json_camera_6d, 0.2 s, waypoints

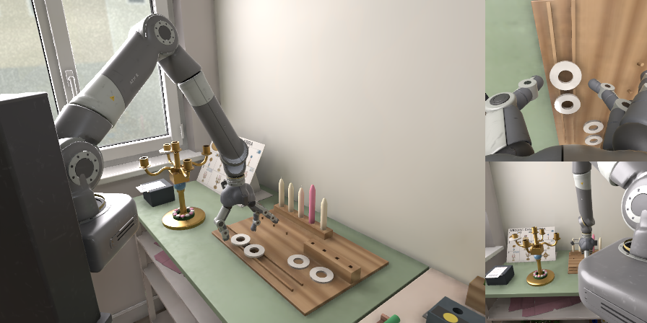R -9 234 1116, 7 94 33, 89 -21 41, 82, tips 0 -54 176, 30 124 157, 0 52 178, -30 124 157. Base. Camera 1405, -5 -94 -33
{"arm": {"position": [-0.009, 0.234, 1.116], "rotation": [-0.458, -0.268, 0.848, 0.886, -0.211, 0.412], "gripper": 0.082, "thumb": [0.000, -0.054, 0.176], "index": [0.030, 0.124, 0.157], "middle": [0.000, 0.052, 0.178], "ring": [-0.030, 0.124, 0.157]}, "base": [0.000, 0.000, 0.000]}

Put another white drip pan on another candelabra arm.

{"arm": {"position": [-0.008, 0.259, 1.124], "rotation": [-0.457, -0.270, 0.847, 0.887, -0.214, 0.410], "gripper": 0.083, "thumb": [0.000, -0.054, 0.176], "index": [0.030, 0.124, 0.157], "middle": [0.000, 0.052, 0.178], "ring": [-0.030, 0.124, 0.157]}, "base": [0.000, 0.000, 0.000]}
